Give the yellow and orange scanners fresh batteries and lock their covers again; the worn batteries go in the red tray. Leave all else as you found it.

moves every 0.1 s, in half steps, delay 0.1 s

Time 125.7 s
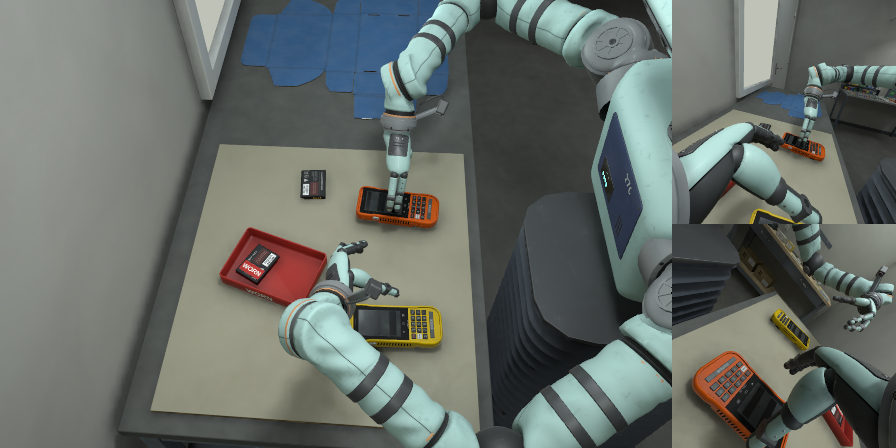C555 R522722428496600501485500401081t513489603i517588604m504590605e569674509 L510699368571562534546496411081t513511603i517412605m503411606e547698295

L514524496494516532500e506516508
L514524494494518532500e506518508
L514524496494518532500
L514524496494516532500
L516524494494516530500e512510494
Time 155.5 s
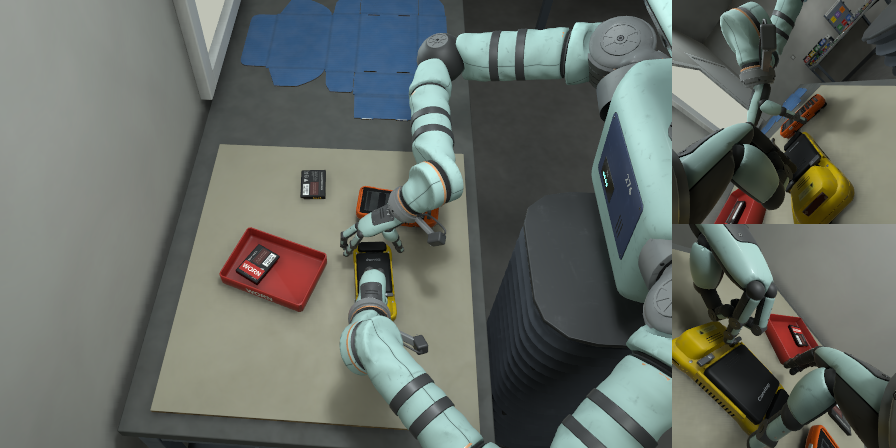C555 R510731398500600501400500499081t512490603i518589604m503590605e545683473 L510730376500592539501539408000t518463567i515461604m505463563e555697283

R502496502i499500500m500494500
Ri497500500m500475496
Ri496500500m501455479
Ri496500500m502457465
Rm501475464
hold
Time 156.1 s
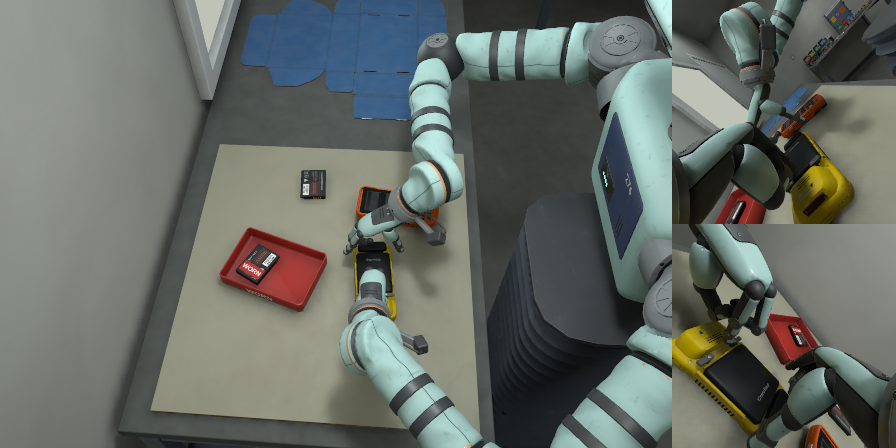C555 R510731398500600501400500499062t512490603i514588604m504541578e545683473 L510730376500592539501539408000t518463567i515461604m505463563e555697283

hold
Rm500499497
hold
R502496496496500500500t500508501i499495501 L504500502
R502496488488500500500t501514501i500490501 L504506502502500502500
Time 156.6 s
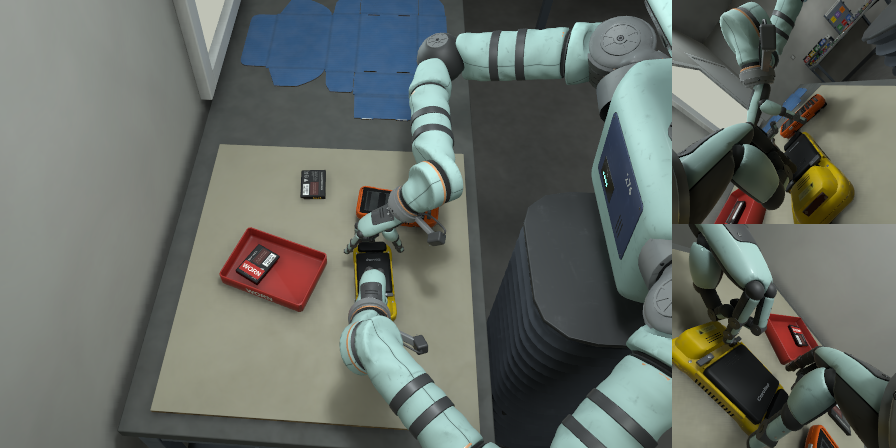C555 R510731398500600500400500499059t512490603i513587604m505536563e545683473 L510731376500592539501539408000t518463567i515461604m505463563e555697283

R502496480484500500500t500514501i500488501 L502512502
R502496478482500500500t500512500i500492499 L502514502
R502496478480500500500t500505500i500493499 L502514502
R502498478480500500500t500504500i500497500 L502510502
R504498478480500500500t500503500 L502508500
